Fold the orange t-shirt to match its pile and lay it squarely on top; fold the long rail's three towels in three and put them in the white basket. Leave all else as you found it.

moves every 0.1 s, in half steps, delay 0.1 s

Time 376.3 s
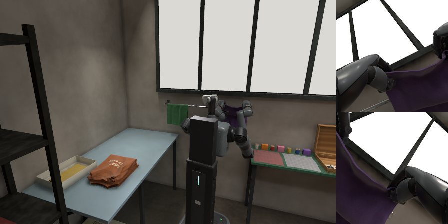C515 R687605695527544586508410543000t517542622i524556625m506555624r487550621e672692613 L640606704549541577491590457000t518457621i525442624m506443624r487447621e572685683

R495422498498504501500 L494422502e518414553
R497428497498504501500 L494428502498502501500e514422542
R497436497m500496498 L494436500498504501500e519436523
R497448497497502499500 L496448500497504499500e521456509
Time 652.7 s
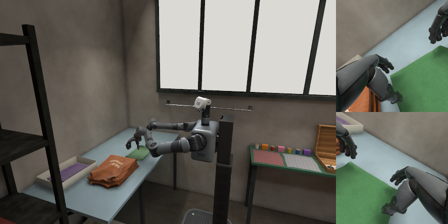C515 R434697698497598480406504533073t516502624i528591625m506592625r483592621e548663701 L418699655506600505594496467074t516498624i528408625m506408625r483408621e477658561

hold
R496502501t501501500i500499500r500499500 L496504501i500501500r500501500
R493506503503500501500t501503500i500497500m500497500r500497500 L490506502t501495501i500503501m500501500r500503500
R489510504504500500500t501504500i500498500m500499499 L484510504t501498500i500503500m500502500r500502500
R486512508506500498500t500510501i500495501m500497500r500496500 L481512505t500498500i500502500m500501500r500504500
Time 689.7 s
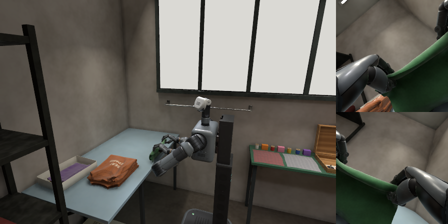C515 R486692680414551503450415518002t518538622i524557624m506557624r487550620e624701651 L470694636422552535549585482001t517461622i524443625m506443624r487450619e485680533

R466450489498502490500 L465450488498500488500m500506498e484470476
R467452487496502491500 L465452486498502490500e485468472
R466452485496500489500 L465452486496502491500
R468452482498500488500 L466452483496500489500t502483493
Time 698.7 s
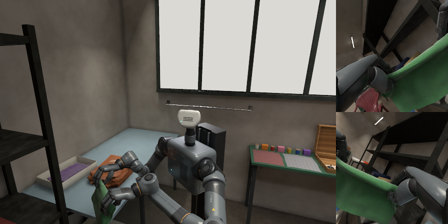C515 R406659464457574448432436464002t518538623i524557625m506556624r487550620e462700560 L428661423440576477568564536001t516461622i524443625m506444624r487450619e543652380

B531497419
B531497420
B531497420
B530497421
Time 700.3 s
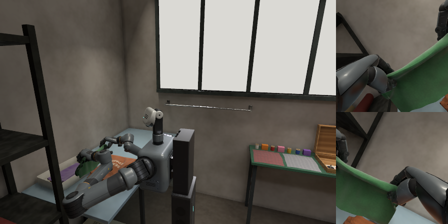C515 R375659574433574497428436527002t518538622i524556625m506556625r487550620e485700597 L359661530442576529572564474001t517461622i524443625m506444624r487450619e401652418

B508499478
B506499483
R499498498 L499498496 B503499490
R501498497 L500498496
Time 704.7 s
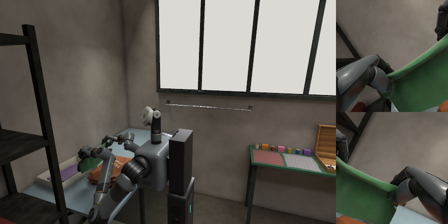C515 R374659584433574502430436531001t517538622i524556624m506556625r487550620e486700599 L354660541444576533570564469001t517461622i524443625m506444624r487450619e411694447

R451498519501500502500 L451496517501500502500
R447498518 L447496518
R445498519 L445498519501500502500
R443498520501500502500 L443498518
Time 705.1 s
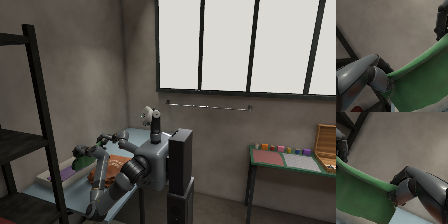C515 R362658588433574502430435531001t517538622i524556624m506556625r487550620e478698600 L343660545444576533570565469001t517461622i524443625m506444624r487450619e407692450

R443498520 L443496518501500502500
R446498521501500502500 L445496519
R446498521 L445498519501500504500
R444500521501500504500e468482506 L445498519e480480514
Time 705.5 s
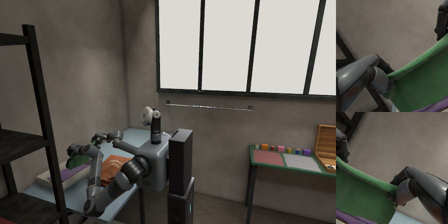C515 R348658593432573502431435531001t517538622i524556624m506556625r487550620e468693600 L329659550443575533569566469001t517461622i524443625m506444624r487450619e402687456

R443500520 L444498517
R445500519501498502500 L444498517501500502500
R445500519501498502500 L444498517
R445500519 L442500516
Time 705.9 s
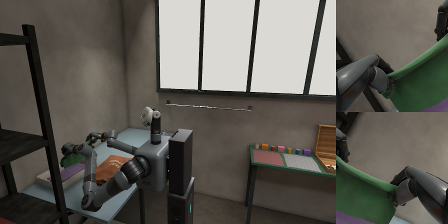C515 R337658597431572502431434530001t517538622i524556624m506556625r487550620e462690601 L318659553442575533568566470001t517461622i524443625m506444624r487450619e399684459

R444502517501500502500 L442502516501500504500
R444506515 L445504513
R449508511501500502500 L448506509
R453508507501500504500 L453506507503500501500
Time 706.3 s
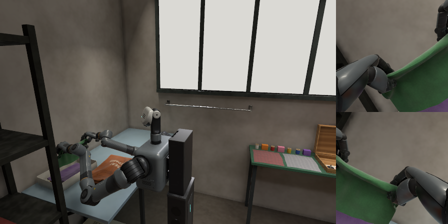C515 R325658600430572502432433530001t517538622i524556624m506556625r487550620e454685599 L306660557441574533568567470001t517461622i524443625m506444624r487450619e396679465

R463508504 L463506504
R475508503 L473506502501500502500
R487504501 L487502499
hold
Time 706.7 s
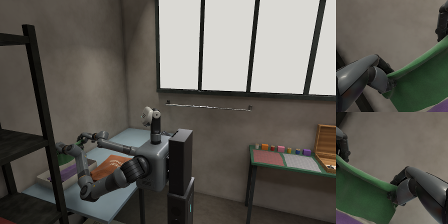C515 R317660601430571502433432529001t517538622i524556624m506556625r487550620e448682596 L298662558441573534567568470001t517461622i524443625m506444624r487450619e394676468

hold
L500500500
hold
hold
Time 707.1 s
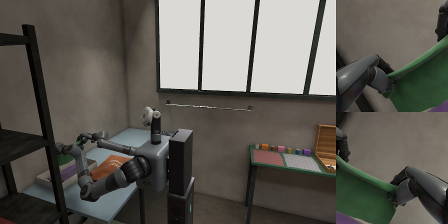C515 R317660601429571503433432529001t517538622i524556624m506556625r487550620e448682596 L298662558441573534567568470001t517461622i524443625m506444624r487450619e394676468

hold
hold
hold
hold
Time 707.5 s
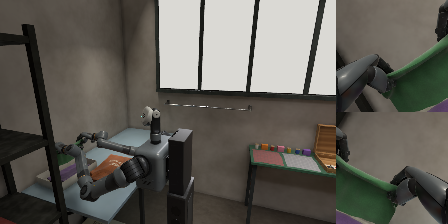C515 R317660601429571503433432529001t517538622i524556624m506556625r487550620e448682596 L298662558441573534567568470001t517461622i524443625m506444624r487450619e394676468

hold
R494502502 L494502500
R485506506 L484506504e493488503
R477508507 L474510506499500498500
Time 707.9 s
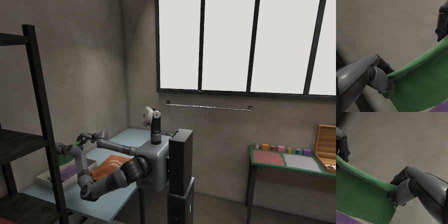C515 R316660602429571503433432529001t517538622i524556624m506556625r487550620e448682596 L297662558441573534567568470001t517461622i524443625m506444624r487450619e394676469

R471512507499502498500 L469510508
R465514509 L465514509499500498500
R464516512499500498500 L463514510499500498500
R466516511499500496500 L464516512499500498500
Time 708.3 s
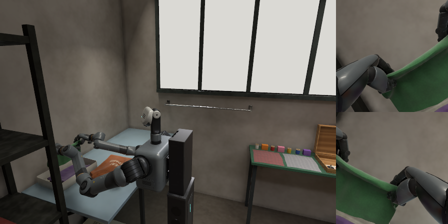C515 R309663603430571503432433530001t517538622i524556624m506556625r487550620e443679594 L290665560442574533568567470001t517461622i524443625m506444624r487450619e392672472

R466518511 L463520510499500498500
R465522509499500498500 L465522509499500498500
R468526510499500496500 L467524508499500496500
R473528508498500494500 L471530509498500494500
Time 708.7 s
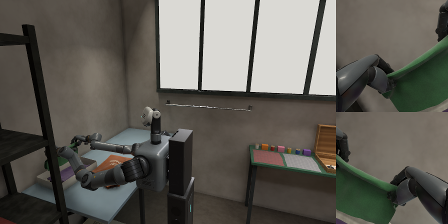C515 R301668606432573502431435531001t517538622i524556624m506556625r487550620e437673591 L282670562443576532569565469001t517461622i524443625m506444624r487450619e391666479

R478532509498500494500 L475534507498500494500
R481536507498500494500 L479536506498500494500
R482538505497500493500m500494497 L482536505497500493500
R491532504497502493500 L490530502497500493500
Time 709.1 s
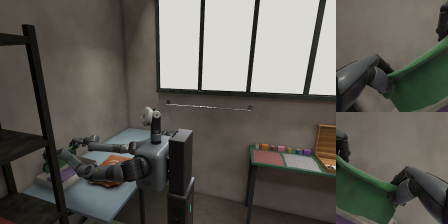C515 R296676607435576500428439532001t517538622i524556624m506556625r487550620e433667587 L277678564447579531572561468001t517461622i524443625m506444624r487450619e392660488

R497522503498502494500 L499524503498500494500
R500518500499500496500 L505526509496502495500e507480523
R500516500499500496500 L501522502496500495500e506478521
R507520495497500493500 L501518491497498493500
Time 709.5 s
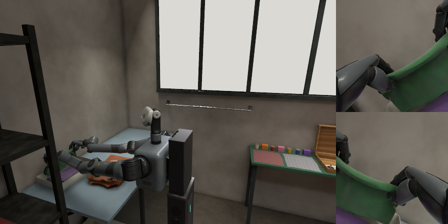C515 R295681608439579499425442533001t517538622i524556624m506556624r487550620e430664585 L277684565451582530575557466001t517461622i524443625m506444624r487450619e393654495

R517524489496500491500 L512518487496498491500
R525526488496500489500 L523522483496500491500
R529524487494500490500 L528520483496500491500
R530524489494500490500e525526520 L529524487496500489500
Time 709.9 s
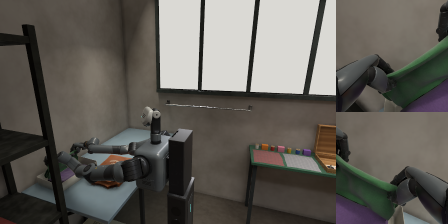C515 R299686605444583497422449535001t517538622i524556624m506556624r487550620e433668586 L280689562456586527579551466001t517461622i524443625m506445624r487450619e390658486

R531528490496500489500 L530528489494500490500
R529528491496500489500 L530530489494500490500
R530528489496498489500 L529528487496500489500
R529526487496498489500 L527526486496500489500
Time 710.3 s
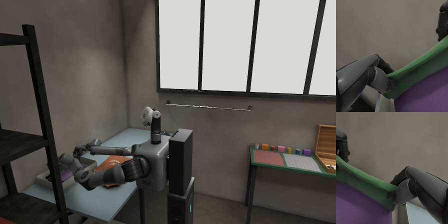C515 R307694602452587493417458537001t517538623i524556624m506556624r487550620e439675590 L288696559464590523583542464001t517461623i524443625m506445623r487450619e390665476

R530526489495500487500 L527526487495500487500
R529526491493500488500 L527526487495500487500
R526524490494500490500 L525524488494500490500
R522520491496500491500 L522520490495500491500
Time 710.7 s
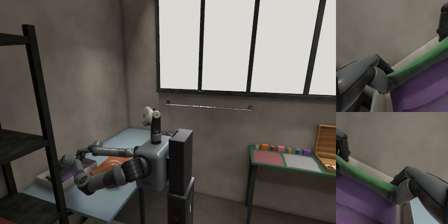C515 R312699600459591490414465538001t517538623i524556624m506556624r487550620e441678591 L293701557471594520586534463001t517461623i524443625m506445623r487450619e390667473

R517514494497500493500 L516514492497500493500
R511508496498500494500 L511508496498500494500
L506504498
R503500501
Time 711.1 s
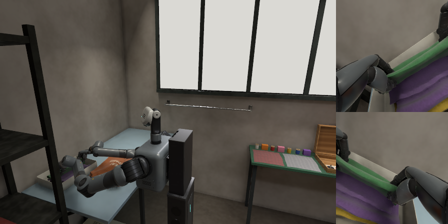C515 R316702598463592488413470539001t517538623i524556624m506556624r487550620e443681591 L297704555476595518588530462001t517461623i524443625m506445623r487450619e390669470

hold
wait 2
R502502499501500502500 L501502497501502502500
R506504498 L505504496
R507506497501498504500 L507506495501500504500
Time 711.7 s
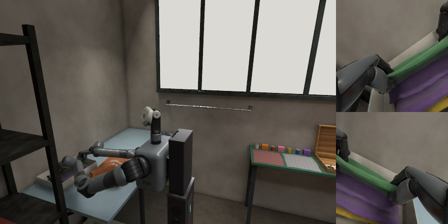C515 R316702598463592488413470539001t517538623i524556624m506556624r487550620e444681591 L297704555475595519587530461001t517461623i524443625m506445623r487450619e390669470

R506504500 L506504498r500499500
R506502500t501513495i499491497m500497498r500502500 L504500499t501487495i499510496m500503499r500497501
R504498500t500503499i500499499m500501499r499507501 L503496497t500497499i500503498m500499500r499494501
R503496501499500498500t500491501i501508500m500508500r499512501 L503496497499500498500t500509501i501492500m500491501r499490501
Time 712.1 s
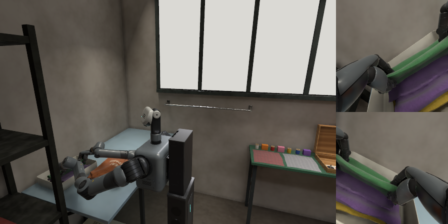C515 R317703598461592489413468538003t517538623i524557625m506557624r487553620e446683591 L298705555474595519587532462002t517462623i524443625m506444624r487447620e391671468

R502494499t500495501i500504500m500503500r499508501 L501496497t500505501i500497500m500496501r499493501
R502494499499500498500t499489501i501508500m500508501r499510500 L502494499499500498500t500510501i501492500m500491501r499491501
R502494499499500498500t499496500i500503500m500503500r500504500 L503494501t500504500i500498499m500498500r500496500
R502492499499500498500t500492500i501507500m500507500r499508500 L503494501499500498500t500507500i501493500m500493500r499492500
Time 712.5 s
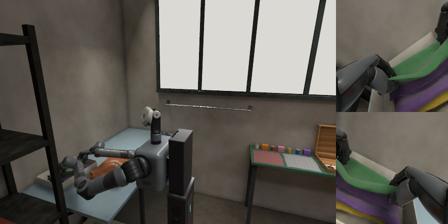C515 R318702598463592488413469538017t517530624i525564625m506564625r486563621e446683592 L298704554475595519587530461016t517469624i525437625m506437625r486438621e391671468

R504494499499500496500t500499500i500501500m500501500r500502500 L503494501499500496500t500501500i500499500m500499500r500498500
R504494499t500494500i501506500m500506500r499506500 L504492499t500506500i501494500m500494500r499494500
R502492499499500498500t500498500i500502500m500502500r500502500 L504492499499500498500t500502500i500498500m500498500r500498500
R502492499499500496500t500493500i501508500m500508500r499507500 L504494499499500496500t500508500i501493500m500493500r499493500
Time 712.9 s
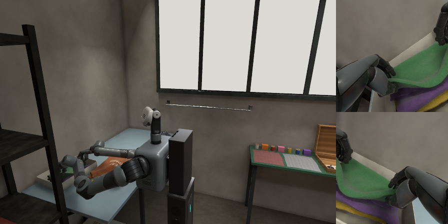C515 R318701598464593488412471538027t517525624i525568625m506569625r485569621e445682592 L299703554477596518588529461026t517474624i525432624m506432625r486432621e390670468

R501492497t500498500i500502500m500502500r500502500 L503492501t500502500i500498500m500498500r500498500
R504492499497500497500t500494500i501506500m500506500r499506500 L503492501499500496500t500507500i501494500m500493500r499493500
R504492499t500498500i500501500m500501500r500502500 L504492499t500502500i500498500m500498500r500498500
R502492499499500496500t500493500i501507500m500507500r499507500 L504492499499500496500t500507500i501493500m500493500r499493500
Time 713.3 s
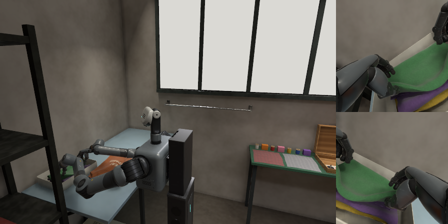C515 R319699598467593486412474539038t517520624i526574625m506574625r485574621e445681592 L300701554479596517588526461037t517480624i526427625m506426625r485426621e390669468

R503492497t500489500i501511500m500511500r499511500 L502492499t500510500i501490500m500490500r499490500
R504488499499500498500t500484500i501516500m500516500r499515500 L502486499499500498500t500515500i501485500m500485500r499485500
R502484499499500498500t500482500i502517500m500517500r498517500 L504482499499500498500t500518500i502483500m500483500r498483500
R502474499499500496500t500486500i501513500m500513500r499513500 L502476499499500496500t500515500i501486500m500486500r499486500
